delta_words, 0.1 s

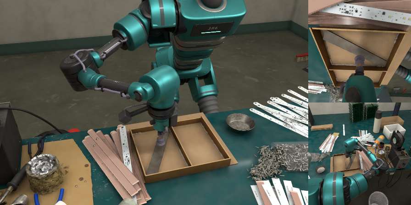R 16 530 601, 0 100 0, -52 0 86, 40. Camera 566, 0 56 83, 100 0 0

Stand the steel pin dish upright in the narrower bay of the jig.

R right 25 up 26 away 11 tipaway 0
